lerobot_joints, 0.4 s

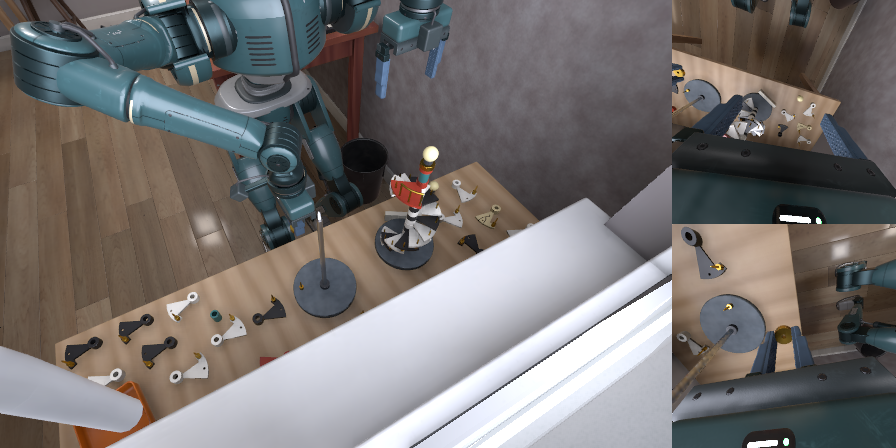R joints 119 35 -129 104 -70 65 149, 452 -173 104, 0 0 -100, -100 4 0, 22. L joints 122 34 -94 102 -61 98 -111, 400 116 299, 0 0 -100, 0 100 0, 110. Torso joints 302. Base. Camera 833 -307 677, -49 29 -82, 53 85 -1
{"right_j1.pos": 118.9, "right_j2.pos": 34.8, "right_j3.pos": -129.1, "right_j4.pos": 104.3, "right_j5.pos": -70.4, "right_j6.pos": 64.6, "right_j7.pos": 149.1, "right_grip.pos": 20, "left_j1.pos": 121.7, "left_j2.pos": 34.2, "left_j3.pos": -94.0, "left_j4.pos": 102.3, "left_j5.pos": -61.4, "left_j6.pos": 97.9, "left_j7.pos": -110.8, "left_grip.pos": 100, "t1.pos": 302.1, "forward.pos": 0.0, "left.pos": 0.0, "turn_left.pos": 0.0}

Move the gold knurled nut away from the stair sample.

{"right_j1.pos": 110.5, "right_j2.pos": 44.9, "right_j3.pos": -126.9, "right_j4.pos": 96.9, "right_j5.pos": -77.0, "right_j6.pos": 66.7, "right_j7.pos": 151.4, "right_grip.pos": 0, "left_j1.pos": 121.6, "left_j2.pos": 34.3, "left_j3.pos": -94.0, "left_j4.pos": 102.4, "left_j5.pos": -61.5, "left_j6.pos": 97.8, "left_j7.pos": -110.7, "left_grip.pos": 100, "t1.pos": 302.4, "forward.pos": -0.2, "left.pos": -0.2, "turn_left.pos": 0.0}
